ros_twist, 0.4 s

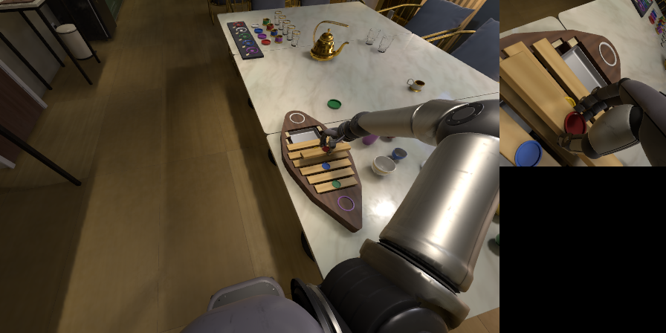R 512 -426 105, -13 0 -99, 99 0 -13, 28, tips 14 19 105, 18 60 106, 3 60 106, -8 34 55. Base. Head -15 55. Camera 122 -20 675, 55 -15 -82, -26 -97 0

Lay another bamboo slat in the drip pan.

twist: {linear: {x: 0.001, y: 0.000, z: -0.001}, angular: {x: 0.00, y: 0.00, z: 0.00}}
gripper: {position: 0.013}
thumb: {thumb_x: 0.000, thumb_y: 0.000, thumb_z: 0.000}
index: {index_x: 0.000, index_y: 0.000, index_z: 0.000}
middle: {middle_x: 0.000, middle_y: 0.000, middle_z: 0.000}
ring: {ring_x: 0.000, ring_y: 0.000, ring_z: 0.000}
cmd_vel: {linear: {x: 0.242, y: 0.034}, angular: {z: -0.051}}
head: {pan: 0.00, tilt: 0.00}
